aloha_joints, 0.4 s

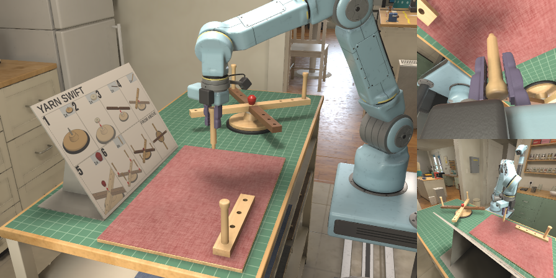R joints -48 24 -15 87 -17 83 -60, 471 308 176, 1 0 -100, 93 -38 1, 19. Torso joints 454. Base. Camera 152 1213 551, 32 -86 -40, -94 -34 -2
[-0.832, 0.415, -0.269, 1.518, -0.303, 1.442, -1.052, 0.27, 0.454, 0.000, 0.000, 0.000]

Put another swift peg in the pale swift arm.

[-0.665, 0.408, -0.306, 1.519, -0.300, 1.453, -1.169, 0.01, 0.454, 0.000, 0.000, 0.000]
